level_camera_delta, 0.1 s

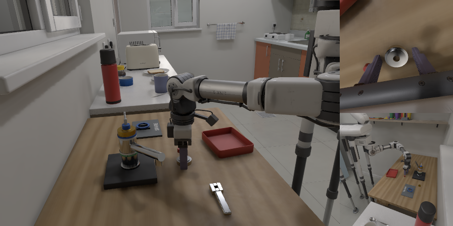R 24 399 668, 0 100 0, -7 0 -100, 63. Base. Camera 413, -2 35 94, 100 5 0

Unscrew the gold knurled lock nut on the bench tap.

R498480500500503500500 B500500500
